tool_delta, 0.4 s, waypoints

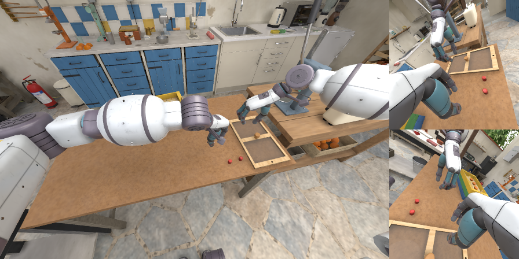R 273 468 450, 0 100 1, -99 0 11, 34, tips 21 30 153, 30 85 155, 6 85 154. L 94 477 340, 0 100 0, -68 -1 -74, 34, tips 21 -31 153, 30 -85 154, 6 -85 155. Base. Head -12 50. Camera 600, 0 77 64, 100 0 0

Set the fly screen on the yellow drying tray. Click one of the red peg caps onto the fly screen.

R508428539500501476499t500500500i500500500m500500500 L594489554500501522501t500499500i500500500m500500500 B500500500
